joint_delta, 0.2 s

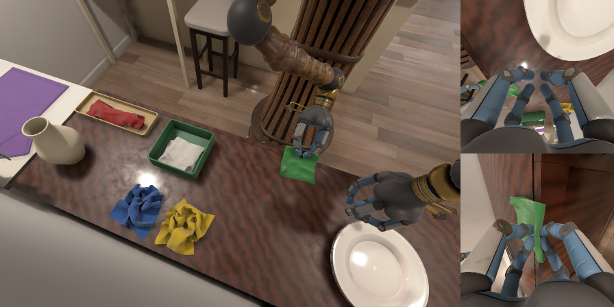R joints 5 82 -137 120 17 -95 5, 565 24 13, 79 -1 -61, -42 71 -56, 18, tips 0 -20 177, 16 0 176, 0 17 177, -15 0 176. L joints 46 85 -103 92 93 -61 -93, 756 188 116, 9 -30 -95, 73 67 -14, 24, tips 0 22 179, 22 0 179, 0 -22 179, -22 0 179. Torso joints 354. Base. Camera 1036 -112 745, -44 -15 -88, -35 93 2

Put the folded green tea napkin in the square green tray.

R500500500501500500500508t500497502i506500502m500506502r492501503 L500500500500500500500501t500500500i500500500m500500500r500500500
